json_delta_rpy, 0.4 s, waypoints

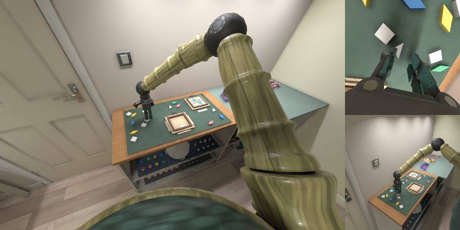R 778 75 60, 5 0 -100, 99 10 5, 38. Base. Camera 132 -12 642, 73 -10 -68, -14 -99 0

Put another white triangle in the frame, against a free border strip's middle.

{"arm": {"position": {"x": -17.0, "y": -5.6, "z": 0.0}, "rotation": {"roll": -0.2, "pitch": 2.7, "yaw": -0.5}, "grip": 0.33}, "base": {"forward": 0.3, "left": 0.0, "turn_left": 0.0}}
